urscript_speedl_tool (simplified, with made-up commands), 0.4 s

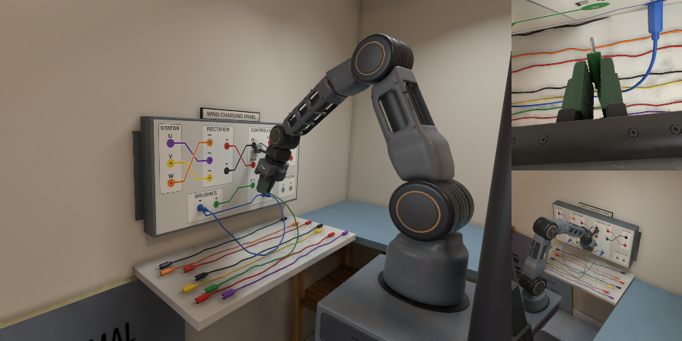R 33 193 919, -30 91 30, 69 -2 72, 12. Base. Camera 378, 0 15 99, 100 -3 0

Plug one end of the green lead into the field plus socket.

speedl(in_tool([0.033, 0.018, -0.009, 0.02, 0.00, -0.04]), a=5)
rq_move(255)
set_base([0.000, 0.000, 0.000])
